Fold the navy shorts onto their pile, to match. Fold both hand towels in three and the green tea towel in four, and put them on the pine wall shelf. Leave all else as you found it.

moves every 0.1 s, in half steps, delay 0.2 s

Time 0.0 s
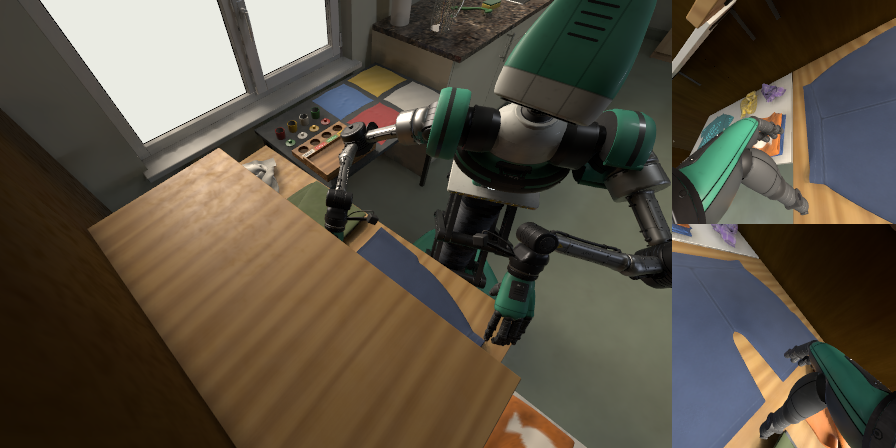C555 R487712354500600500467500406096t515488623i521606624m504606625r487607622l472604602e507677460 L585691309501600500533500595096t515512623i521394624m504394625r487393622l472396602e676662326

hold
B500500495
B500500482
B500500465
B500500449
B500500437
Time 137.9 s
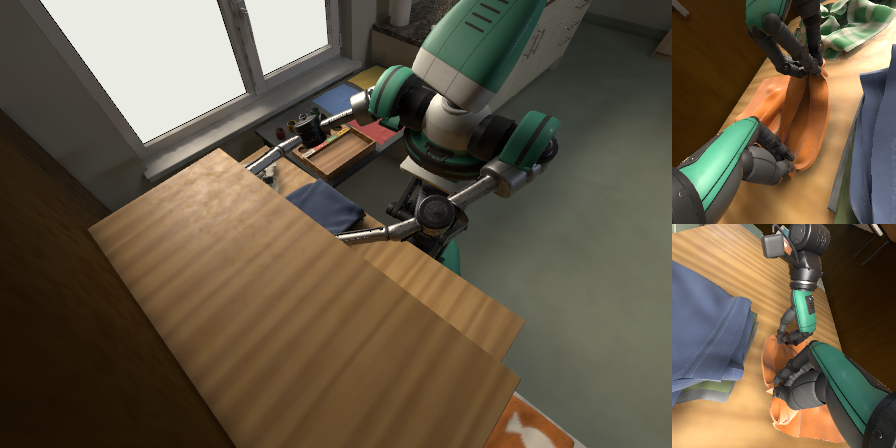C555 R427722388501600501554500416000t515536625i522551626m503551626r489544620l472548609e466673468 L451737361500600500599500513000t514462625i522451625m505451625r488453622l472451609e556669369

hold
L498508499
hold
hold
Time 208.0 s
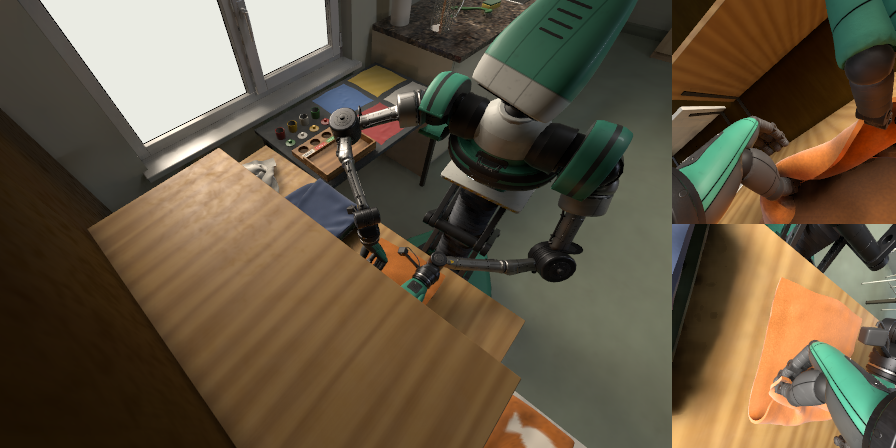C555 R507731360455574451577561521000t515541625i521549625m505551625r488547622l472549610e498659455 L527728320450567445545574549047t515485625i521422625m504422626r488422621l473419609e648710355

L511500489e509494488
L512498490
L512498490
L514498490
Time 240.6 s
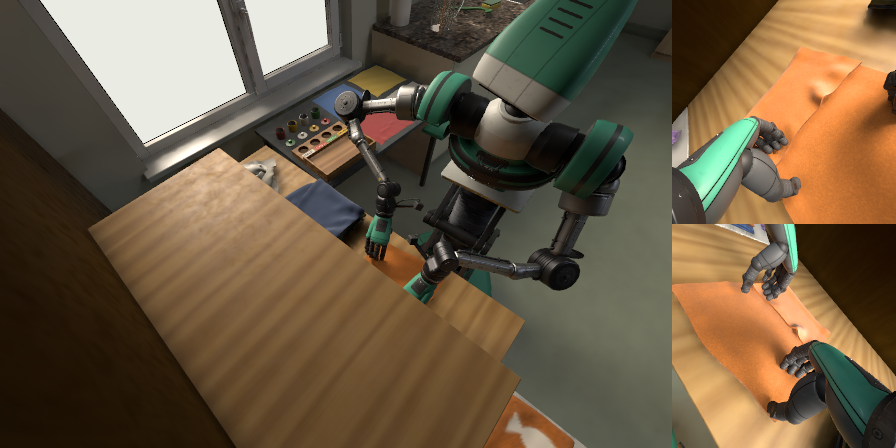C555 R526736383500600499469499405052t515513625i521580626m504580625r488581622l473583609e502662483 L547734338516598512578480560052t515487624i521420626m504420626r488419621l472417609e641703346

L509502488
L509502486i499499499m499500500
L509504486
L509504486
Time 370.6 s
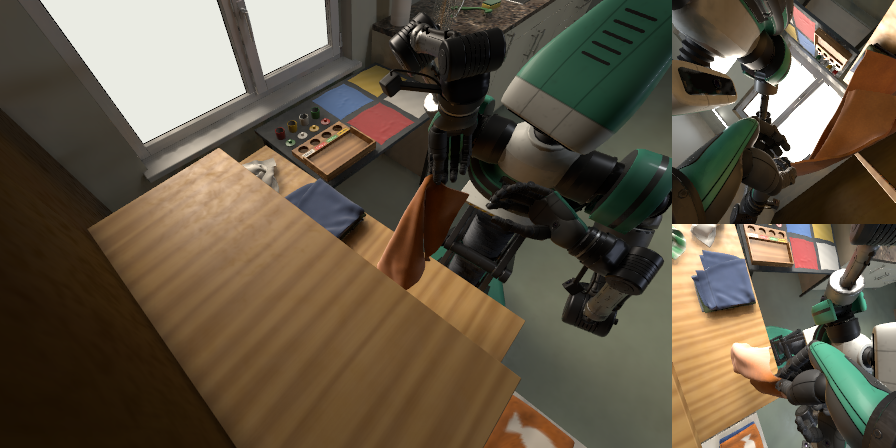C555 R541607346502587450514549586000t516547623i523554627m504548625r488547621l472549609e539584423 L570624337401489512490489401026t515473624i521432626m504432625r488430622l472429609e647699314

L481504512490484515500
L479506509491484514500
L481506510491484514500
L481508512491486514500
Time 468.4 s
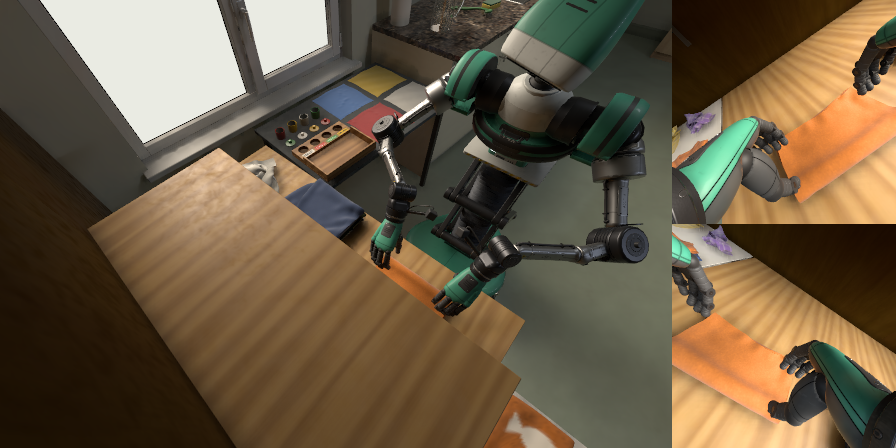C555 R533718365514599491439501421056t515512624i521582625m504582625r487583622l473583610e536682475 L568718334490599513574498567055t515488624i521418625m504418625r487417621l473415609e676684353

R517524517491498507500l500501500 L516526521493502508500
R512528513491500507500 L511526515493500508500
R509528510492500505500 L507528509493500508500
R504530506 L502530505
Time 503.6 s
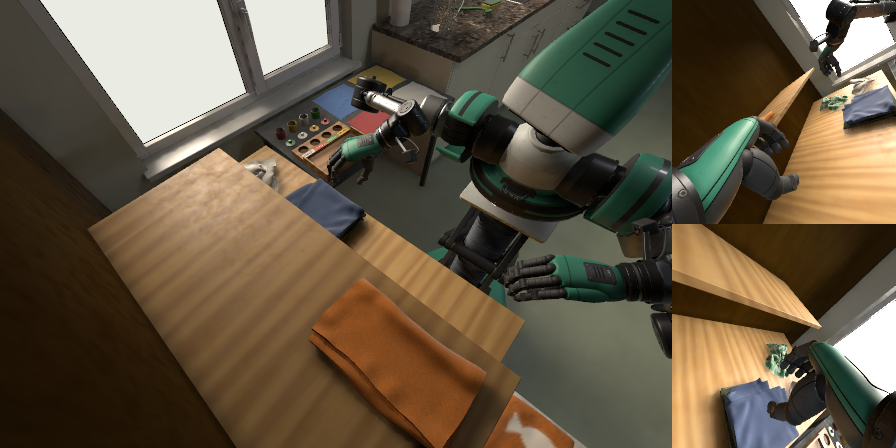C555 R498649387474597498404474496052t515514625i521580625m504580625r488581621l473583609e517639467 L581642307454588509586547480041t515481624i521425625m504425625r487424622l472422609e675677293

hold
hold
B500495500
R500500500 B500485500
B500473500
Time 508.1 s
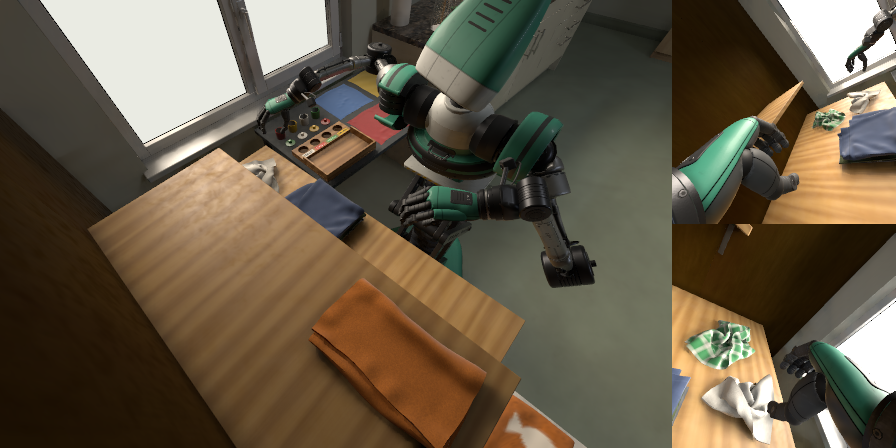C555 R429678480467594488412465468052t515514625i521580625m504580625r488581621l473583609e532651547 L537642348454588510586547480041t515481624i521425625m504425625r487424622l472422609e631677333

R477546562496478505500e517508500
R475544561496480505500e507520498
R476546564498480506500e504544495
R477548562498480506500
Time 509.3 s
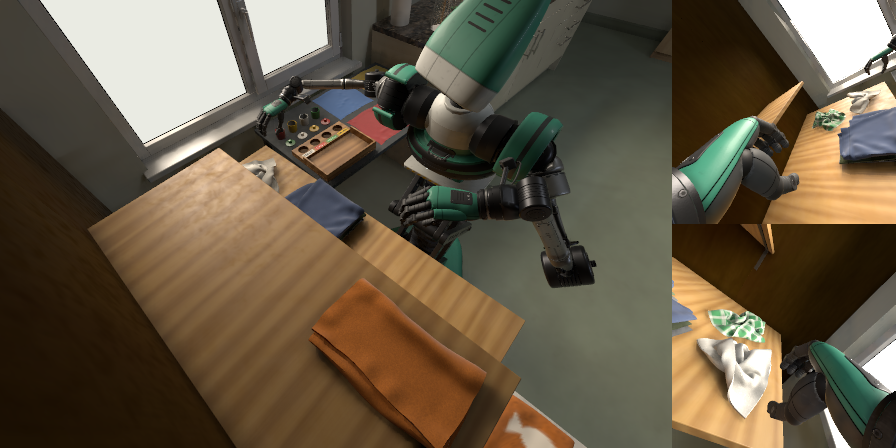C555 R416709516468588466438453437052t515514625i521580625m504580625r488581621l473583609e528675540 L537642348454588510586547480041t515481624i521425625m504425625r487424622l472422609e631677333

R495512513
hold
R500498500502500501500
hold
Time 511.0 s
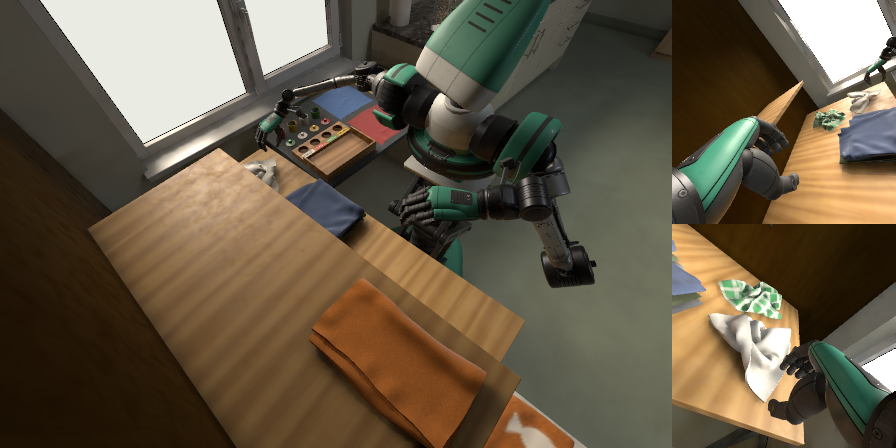C555 R414722507487598488425482437048t515516624i521578625m504578625r488579622l472581609e519664542 L537642348454588510586547480041t515481624i521425625m504425625r487424622l472422609e631677333

R499540485513508483500
R499536491512508485500
R499532491511506487500
R500526496507504492500
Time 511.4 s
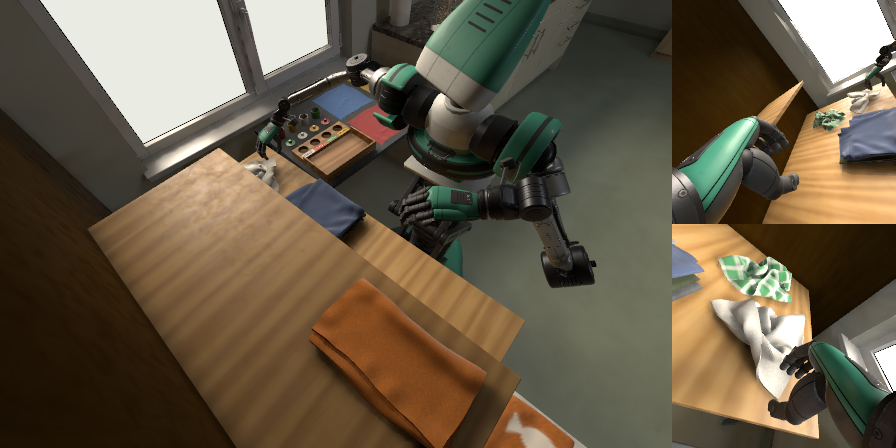C555 R414730505498600498420497440048t515516624i521578625m504578625r488579622l472581609e511657541 L537642348454588510586547480041t515481624i521425625m504425625r487424622l472422609e631677333

R499518497504502495500
R500510500503502497500
hold
hold
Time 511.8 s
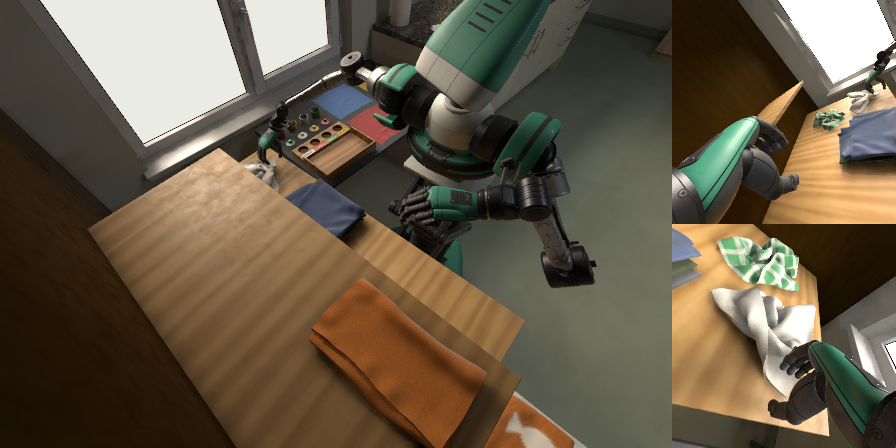C555 R414734504503600502418503442048t515516624i521578625m504578625r488579622l472581609e507656539 L537642348454588510586547480041t515481624i521425625m504425625r487424622l472422609e631677333

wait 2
R500500500
R500502500
hold
R500502500
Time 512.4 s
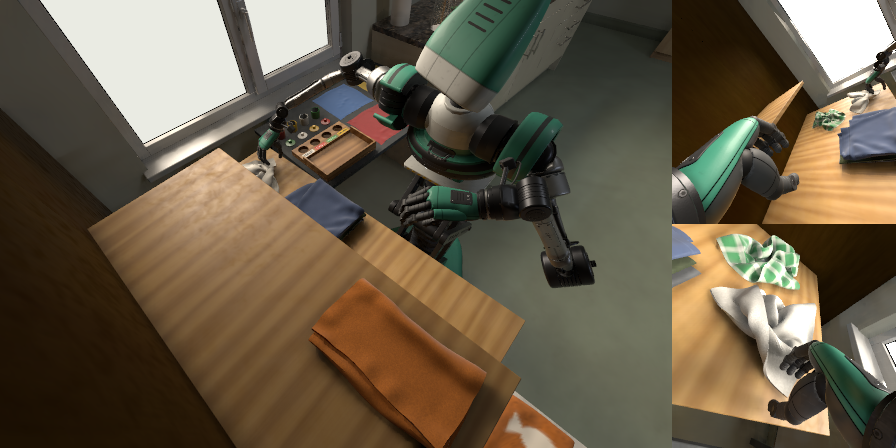C555 R414735504503600502418504442048t515516624i521578625m504578625r488579622l472581609e507656539 L537642348454588510586547480041t515481624i521425625m504425625r487424622l472422609e631677333

R500502500
R500502500
R500502500
R502502505
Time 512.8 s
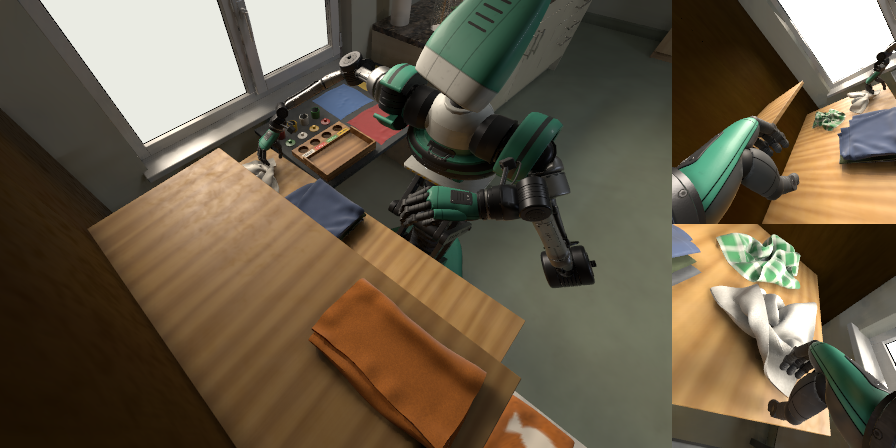C555 R414735504503600502418504442048t515516624i521578625m504578625r488579622l472581609e507656539 L537642348454588510586547480041t515481624i521425625m504425625r487424622l472422609e631677333

R504504517497500501500
R505504526
R506504530499500504500
R506502530499500504500
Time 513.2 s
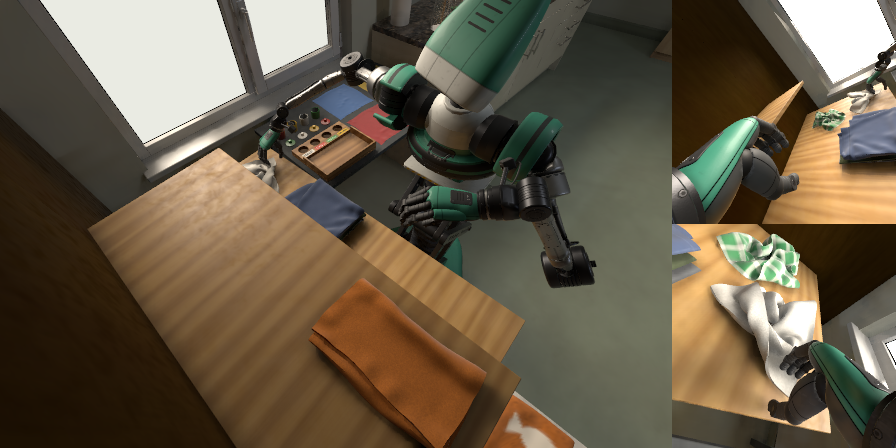C555 R414736507502600501418503442048t515516624i521578625m504578625r488579622l472581609e508657540 L537642348454588510586547480041t515481624i521425625m504425625r487424622l472422609e631677333

R506504530
R506504530497500503500
R507502528495500509500
R507504528492500510500
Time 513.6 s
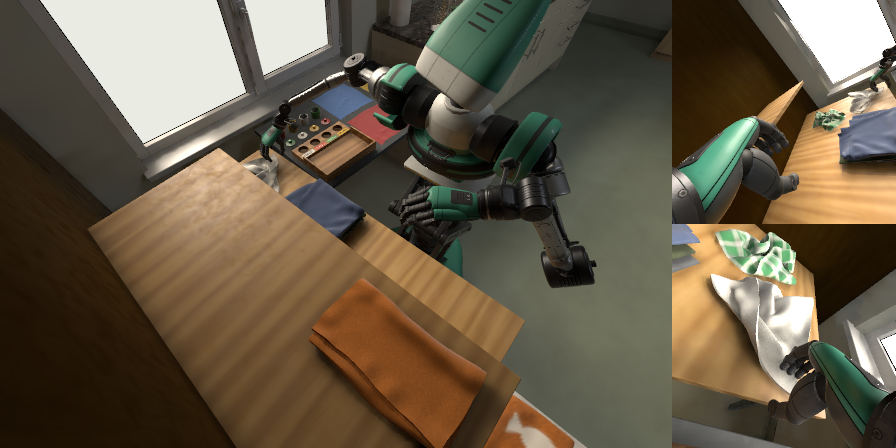C555 R415736512500600500418500442048t515516624i521578625m504578625r488579622l472581609e512659541 L537642348454588510586547480041t515481624i521425625m504425625r487424622l472422609e631677333

R507504526492500510500
R505502526492500510500m499500500
R507502526492502510500
R505504526491500512500
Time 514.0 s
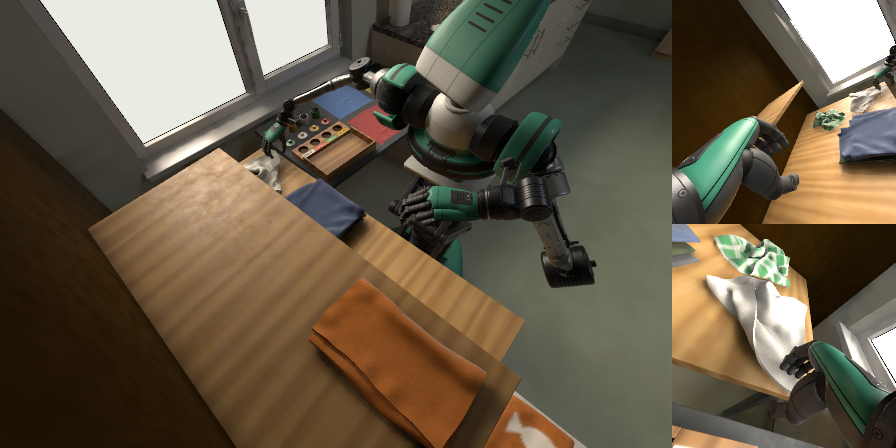C555 R417737518493600494419491442048t515516624i521578625m504578625r488579622l472581609e517664542 L537642348454588510586547480041t515481624i521425625m504425625r487424622l472422609e631677333

R506504524490500515500
R505504521489500517500
R507506522489500517500
R505508521490500515500m501500500
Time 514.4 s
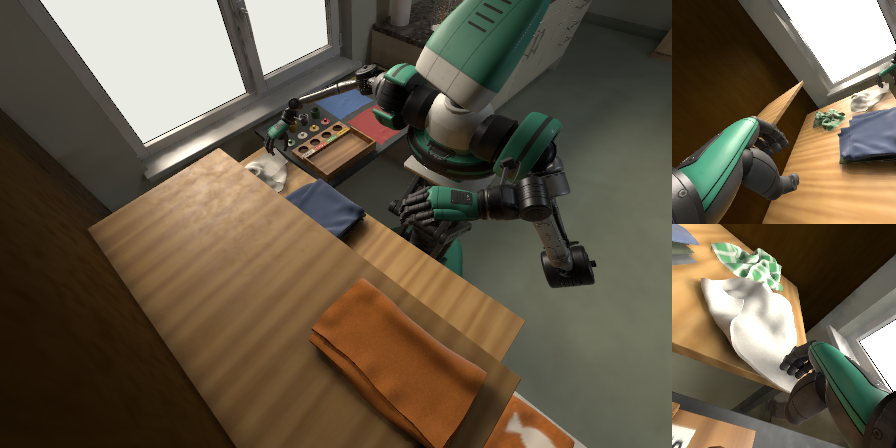C555 R418738522483598488420479444048t515516624i521578625m503578625r488579622l472581609e524671541 L537642348454588510586547480041t515481624i521425625m504425625r487424622l472422609e631677333

R505508521488500515500
R504506517491500514500
R503506510
hold
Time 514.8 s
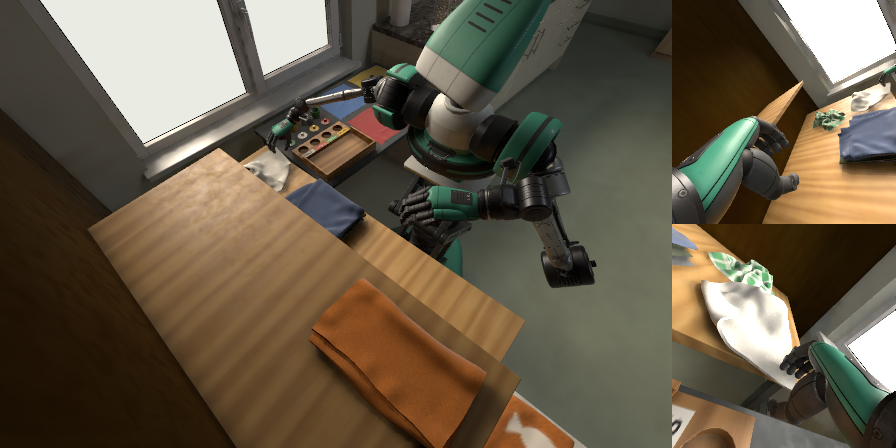C555 R418739526473594480423467445048t515516624i521578625m504579625r488579622l472581609e528680538 L537642348454588510586547480041t515481624i521425625m504425625r487424622l472422609e631677333

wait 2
Rm499499500
R500502500497500501500
R499502502496500505500
R499504504493500508500
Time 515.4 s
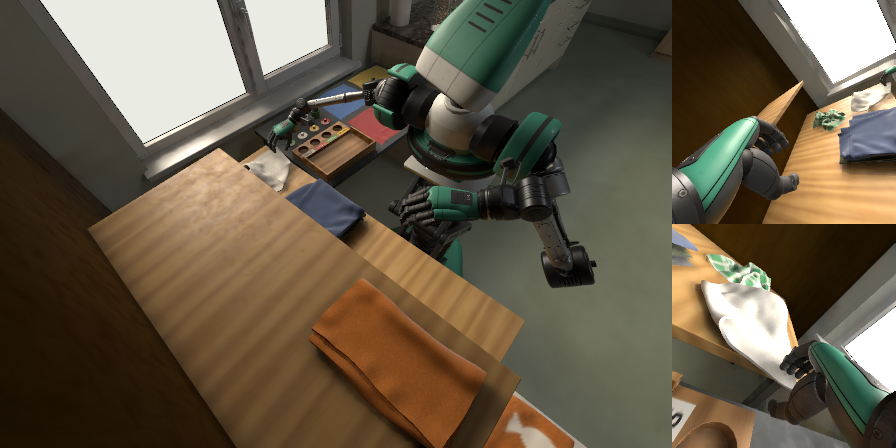C555 R418740526472594480424466445048t515516624i521578625m504579625r488579622l472581609e528681537 L537642348454588510586547480041t515481624i521425625m504425625r487424622l472422609e631677333

R500506506489498513500
R500508506487496519500m500499501e501530479
R500510506483496522500e498530478
R500510506483496523500e491534473
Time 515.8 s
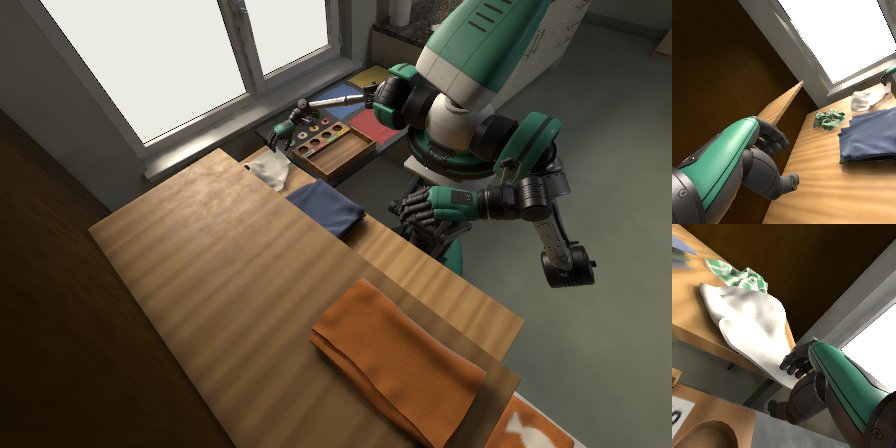C555 R418740526465590474427457447048t515516624i521578625m504579625r488579622l472581609e529686534 L537642348454588510586547480041t515481624i521425625m504425625r487424622l472422609e631677333

R500510506482496525500
R500510506483496523500
R499510504484498520500m500499499
R499506502487498517500
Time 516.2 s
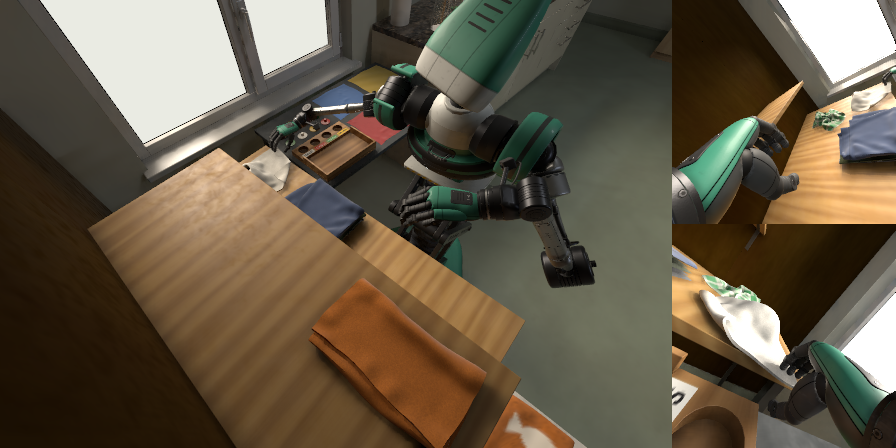C555 R418742527452579463437439451048t515516624i521578625m504578626r488579622l472581609e526693528 L537642348454588510586547480041t515481624i521425625m504425625r487424622l472422609e631677333

R499504502489498511500m501499499
R499502502493498506500
hold
R500500500499500502500
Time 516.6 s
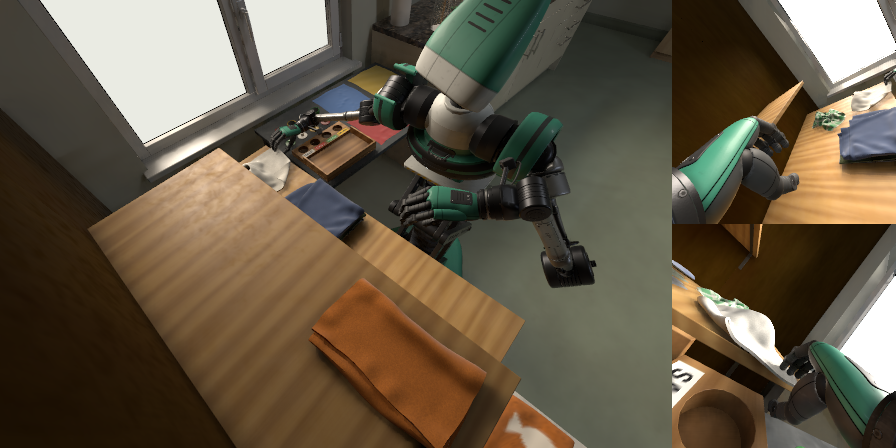C555 R417743527445570455445429456048t515516624i521578625m504578625r488579622l472581609e522696524 L537642348454588510586547480041t515481624i521425625m504425625r487424622l472422609e631677333

Rm499500500
Rm499501500
hold
hold
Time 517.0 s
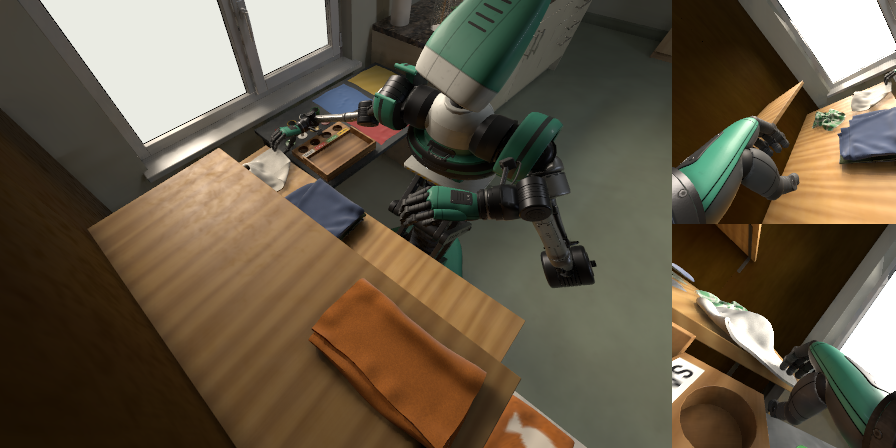C555 R417743527444569454446428457048t515516624i521578625m504578625r488579622l472581609e522696524 L537642348454588510586547480041t515481624i521425625m504425625r487424622l472422609e631677333

hold
R499500502
hold
hold
R500500500
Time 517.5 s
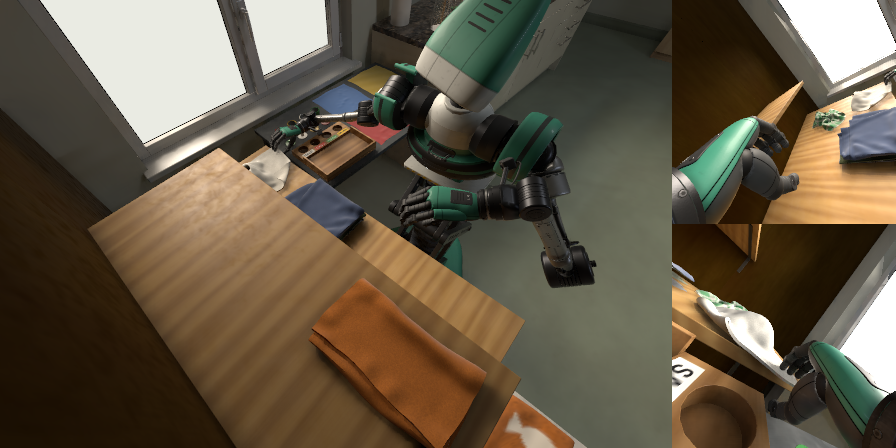C555 R417743527444569454446428457048t515516624i521578625m504579625r488579622l472581609e521696524 L537642348454588510586547480041t515481624i521425625m504425625r487424622l472422609e631677333

hold
Rt500503500i500497500m500498500r500497500l500497500
R500498500t500505500i500495500m500495500r500495500l500494500
R498496499499500502500
Rt500504500i500495500m500495500r500495500l500494500
R499496497497500503500t500504500i500495500m500495500r500495500l500494500
R499496497497500503500t500504500i500495500m500495500r500495500l500495500
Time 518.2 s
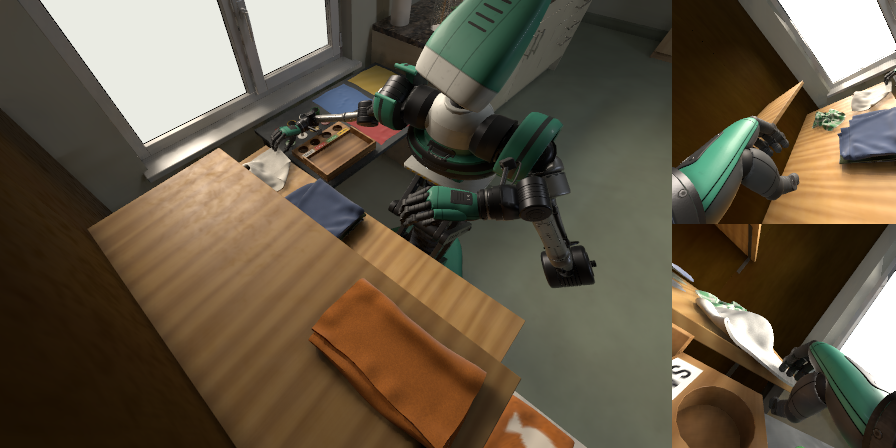C555 R417743527444569454447427457038t515521624i521573625m504574625r488573622l472574609e521696524 L537642348454588510586547480041t515481624i521425625m504425625r487424622l472422609e631677333

R499496497497500503500t500504500i500495500m500495500r500495500l500495500
R498496499499500504500t500504500i500495500m500495500r500495500l500495500
R498496499499500504500t500504500i500495500m500495500r500495500l500495500
R499494497t500505500i500495500m500495500r500495500l500495500
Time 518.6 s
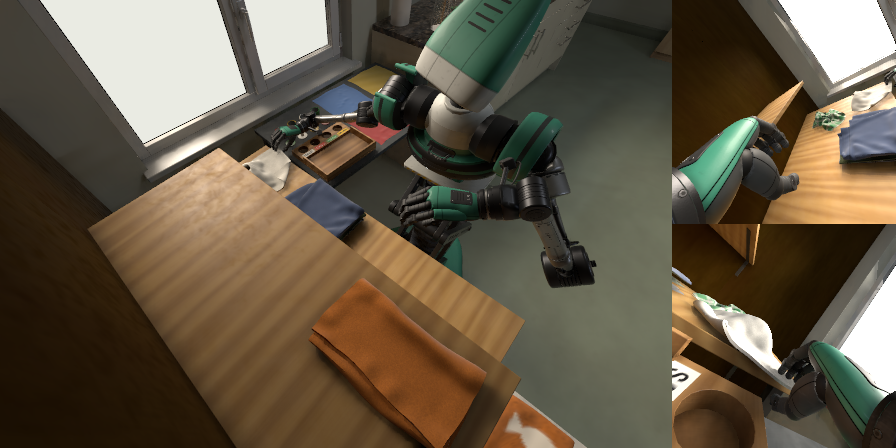C555 R416742527442566453449425458028t515525624i521567625m504568625r488567622l472567609e521697523 L537642348454588510586547480041t515481624i521425625m504425625r487424622l472422609e631677333

R501494498497500501500t500505500i500495500m500494500r500495500l500495500
R500496500497500503500t500505500i500495500m500494500r500495500l500495500
R498496499t500505500i500494500m500494500r500495500l500495500
R497494497499500504500t500505500i500494500m500494500r500495500l500495500
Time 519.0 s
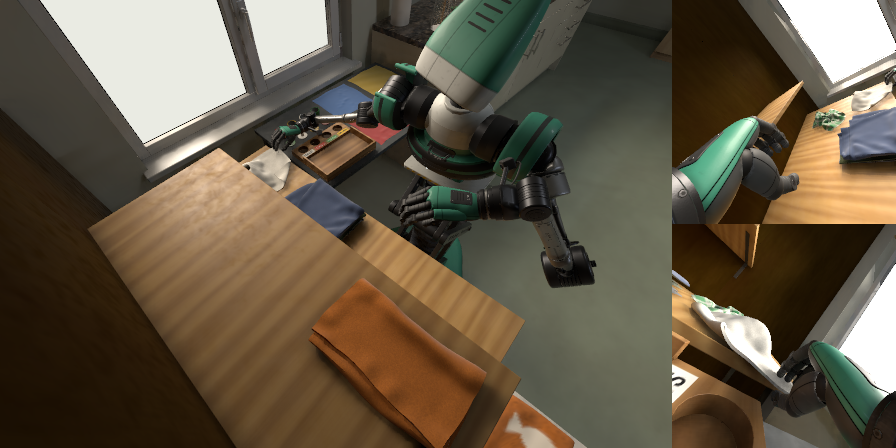C555 R416741526441565452450424460018t515530625i521562626m504563626r488562622l472562609e521697523 L537642348454588510586547480041t515481624i521425625m504425625r487424622l472422609e631677333

R499494497499500504500t500505500i500494500m500494500r500495500l500495500
R498494499497500503500t500505500i500494500m500494500r500495500l501495500
R498496499497500503500t499505500i500494500m500494500r500495500l501495500
Rt499505500i500493499m500493499r500495500l500495500
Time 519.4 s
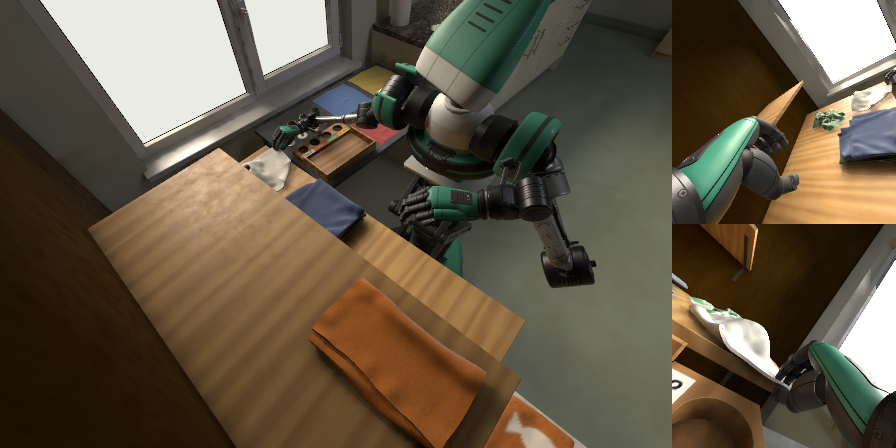C555 R416740526439563451451422460005t516536625i521556626m504556626r488555622l472555609e520697522 L537642348454588510586547480041t515481624i521425625m504425625r487424622l472422609e631677333

Rt500506499i500492498m500493499r500495500l500495500
Rt500508499m500493499r500495500
Rt501512496i499493497m501496498r500496500
R500500500t503530487i498484493m501492495
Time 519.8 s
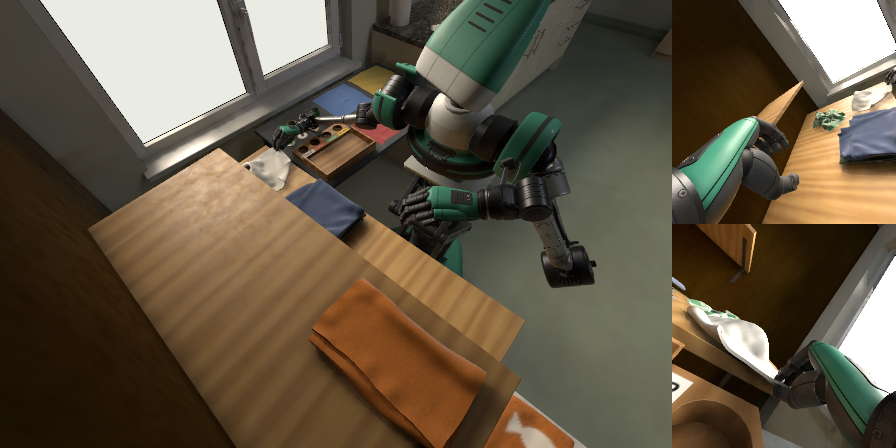C555 R416739526439562450452421461000t515536626i521552626m503551627r488549622l472550609e520698522 L537642348454588510586547480041t515481624i521425625m504425625r487424622l472422609e631677333

Rt506544475i497475488m502487492
Rt507547471i498472486m501486492
Ri499472486
hold
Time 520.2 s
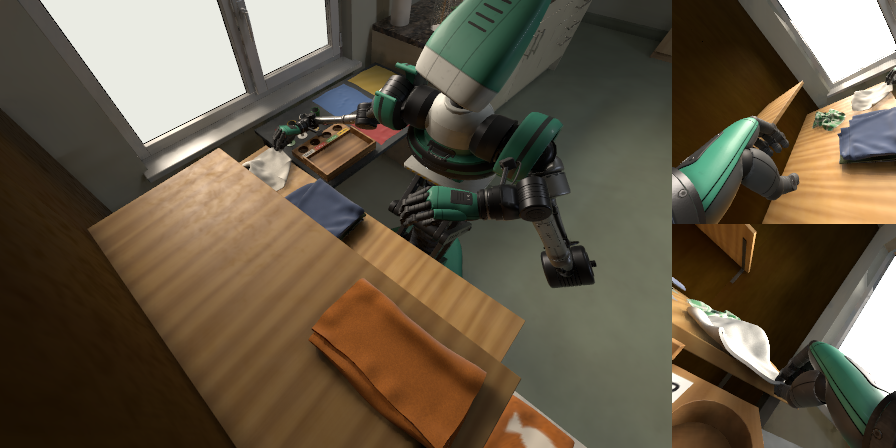C555 R416739526439562450452421461000t515540625i521552626m503549625r488547622l472549609e520698522 L537642348454588510586547480041t515481624i521425625m504425625r487424622l472422609e631677333

hold
hold
R499490497503498499500
R500478496504498495500
R499464491507500492500
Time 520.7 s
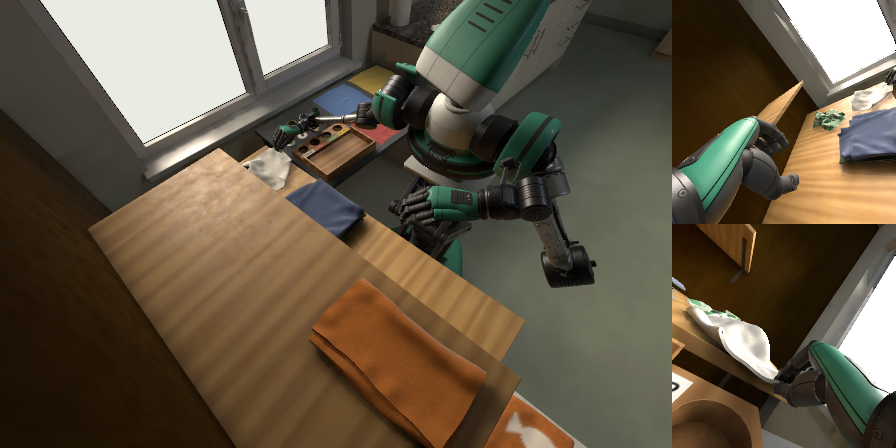C555 R416739526439562450452422461000t516540625i521552626m506550626r488547622l472549609e520697522 L537642348454588510586547480041t515481624i521425625m504425625r487424622l472422609e631677333

R498454489508500490500e539478532
R498442482509500488500e539468538
R498436478509500488500e535462539
R497436473508500490500
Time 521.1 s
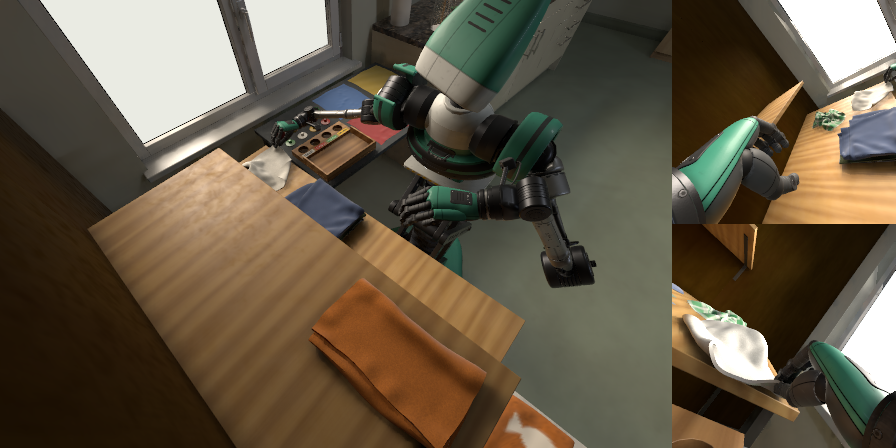C555 R415730524444569454447427456000t516540625i521552626m506550626r488547622l472549609e527693528 L537642348454588510586547480041t515481624i521425625m504425625r487424622l472422609e631677333

R498438471507500492500
R497438467505500491500
R496440464505500491500
R494440464505498493500
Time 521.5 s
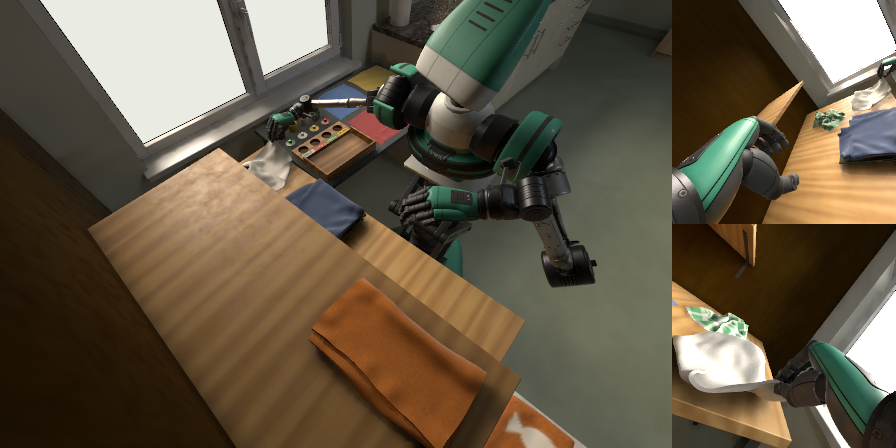C555 R415718518449575458442434453000t516540625i521552626m506550626r488547622l472549609e532686534 L537642348454588510586547480041t515481624i521425625m504425625r487424622l472422609e631677334

R495440462507498494500
R495442462507500492500
R495442462505500491500
R497440463505500493500
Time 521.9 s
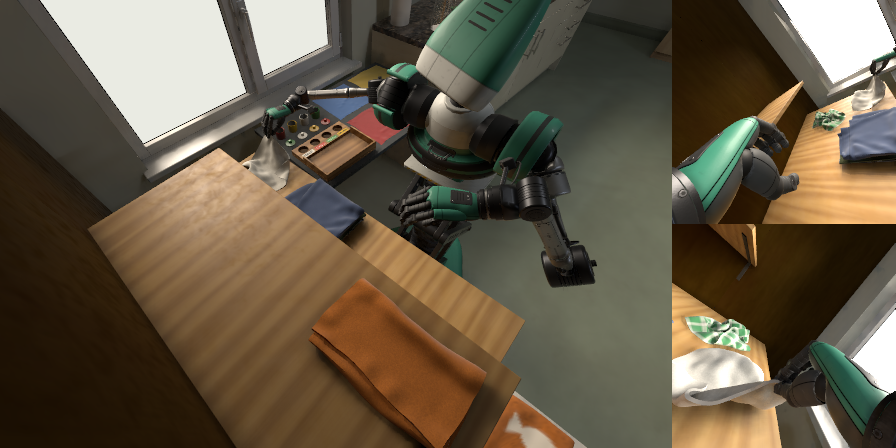C555 R414705510453580462438440449000t516540625i522552626m506550626r488547622l472549609e533677540 L537642348454588510586547480041t515481624i521425625m504425625r487424622l472422609e631677334

R496440464504500495500
R497440467503498497500
R497440469
R498440471500498500500e492462510
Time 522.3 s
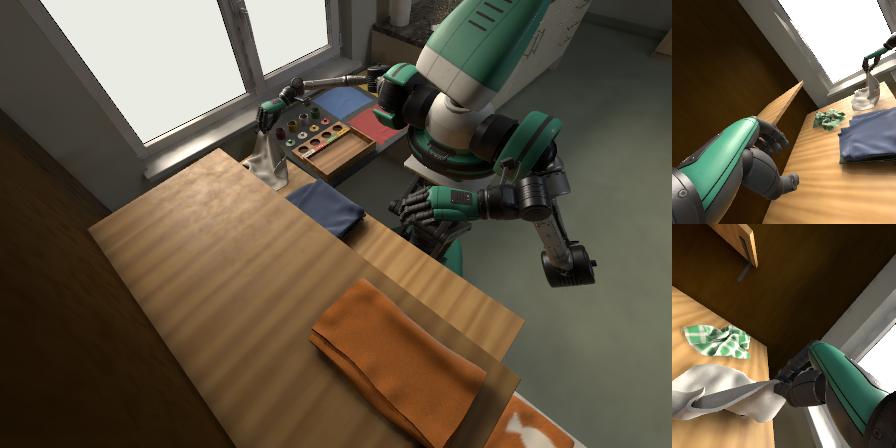C555 R413694504456582464437443447000t516541625i522552626m506550626r488547622l472549609e531667544 L537642348454588510586547480041t515481624i521425625m504425625r487424622l472422609e631677334

R499440470500496500500e492460510
R499440470
R499438470
R499438470500498500500
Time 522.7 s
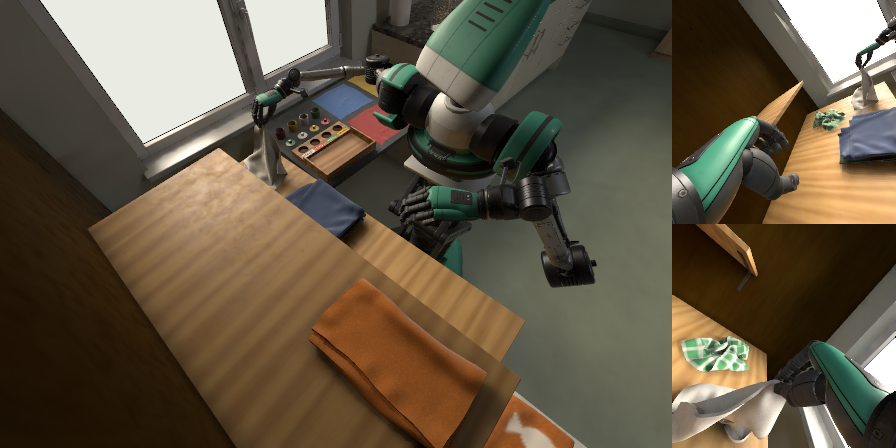C555 R413680497457582463438443446000t516541625i522552626m506550626r488547622l472549609e529659545 L537642348454588510586547480041t515481624i521425625m504425625r487424622l472422609e631677334

R498440471500496500500
R498440471
R500438472
R500438470500498500500
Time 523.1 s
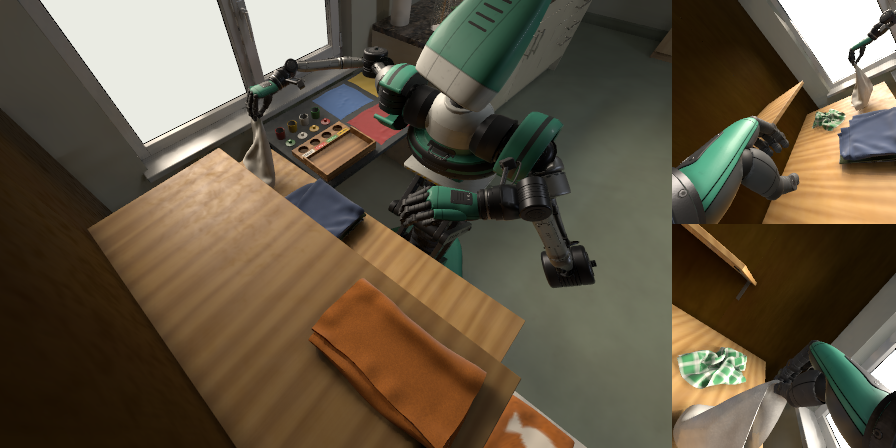C555 R412669492457582462439443445000t516541625i522552626m506550626r488547622l472549609e527653546 L537642348454588510586547480041t515481624i521425625m504425625r487424622l472422609e631677333

R500438470500496500500
R500440470
R502440473500496500500
R502440471500494504500
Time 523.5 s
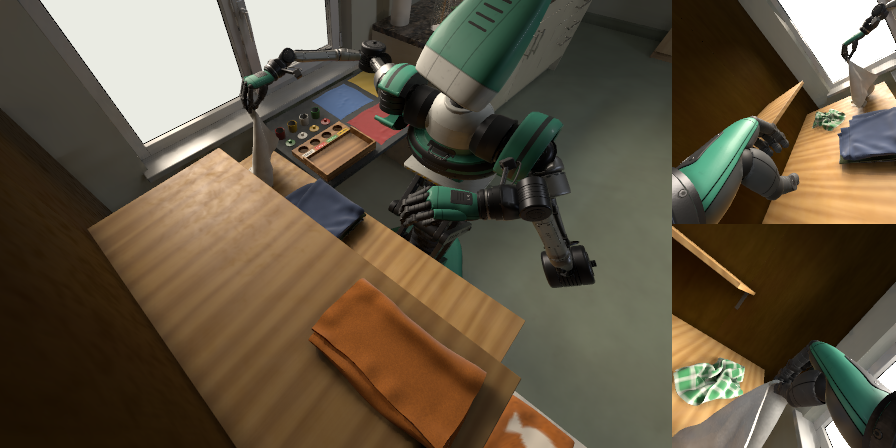C555 R412656486458582461440443444000t516541625i522552626m506550626r488547622l472549609e523647546 L537642348454588510586547480041t515481624i521425625m504425625r487424622l472422609e631677333

R503438474502490511500
R504436472503488516500
R503434474502486518500
R503434474502484518500
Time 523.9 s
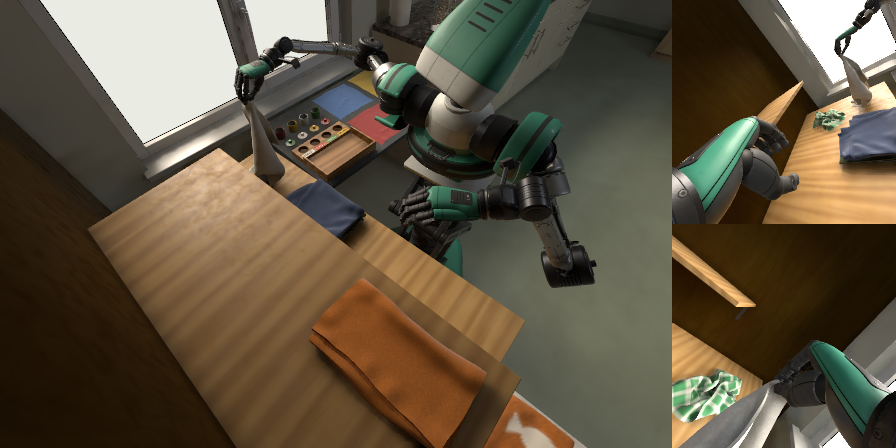C555 R413644480455580460447440440000t516541625i522552626m506550626r488547622l472549609e520645545 L537642348454588510586547480041t515481624i521425625m504425625r487424622l472422609e631677333

R503434475502484518500
R503436474504486518500
R503436474504486518500
R505434474502484518500
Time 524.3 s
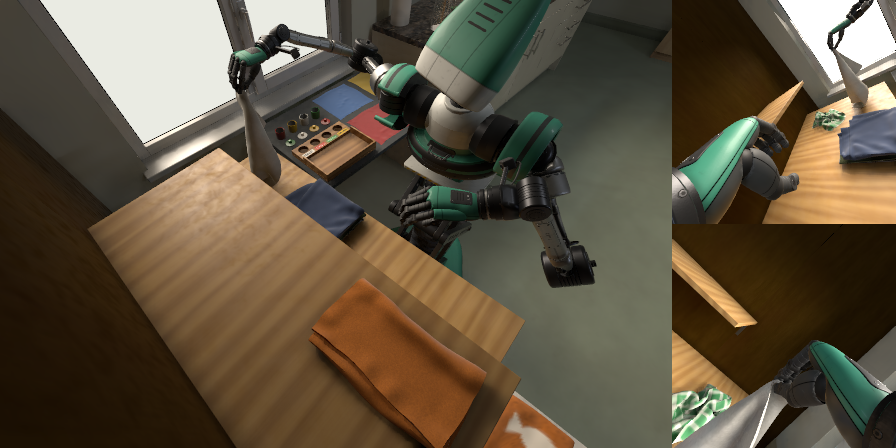C555 R413630474450575456462436434000t516541625i522552626m506550626r488547622l472549609e514646543 L537642348454588510586547480041t515481624i521425625m504425625r487424622l472422609e631677333

R506436472502484518500
R508440473502484518500
R511442472502484518500
R512444473502484518500
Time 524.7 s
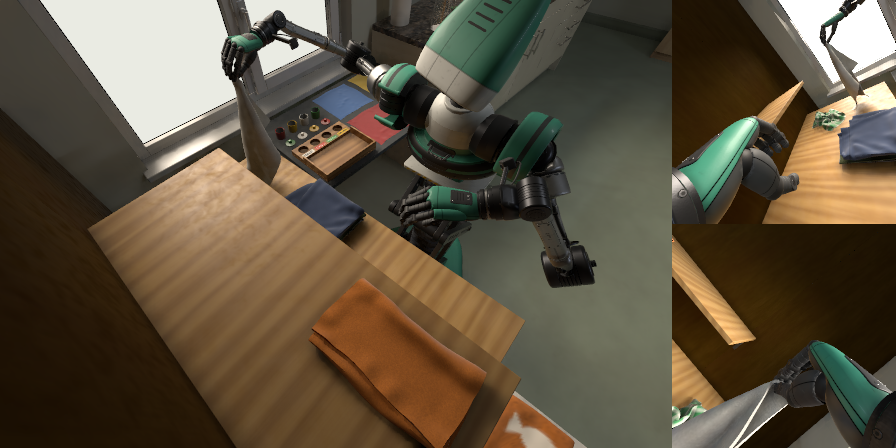C555 R414617469446569452477433429000t516541625i522552626m506550626r488547622l472549609e507645540 L537642348454588510586547480041t515481624i521425625m504425625r487424622l472422609e631677333

R513448471504486518500
R516452470503486520500
R518454468505484521500
R522456465505482521500
